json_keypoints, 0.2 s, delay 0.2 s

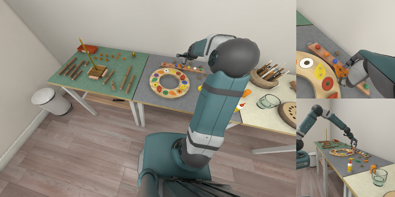R 677 -42 84, 2 5 -100, 99 -17 1, 20, tips 15 23 124, 15 71 125, 6 44 63. Base. Camera 9 178 628, 53 4 -85, 7 -100 0
{"arm": {"points": [675.1, -48.5, 204.3, 657.3, -38.7, 84.4, 696.6, -45.4, 84.6], "thumb": [15.2, 22.5, 124.3], "index": [15.3, 70.6, 125.1], "middle": [6.2, 44.3, 63.3]}, "base": [0.0, 0.0, 0.000]}

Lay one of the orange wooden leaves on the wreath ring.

{"arm": {"points": [663.1, 58.1, 201.7, 651.7, 63.7, 81.7, 676.5, 64.1, 82.0], "thumb": [15.3, 32.0, 122.7], "index": [16.3, 61.4, 123.4], "middle": [6.3, 44.3, 63.3]}}
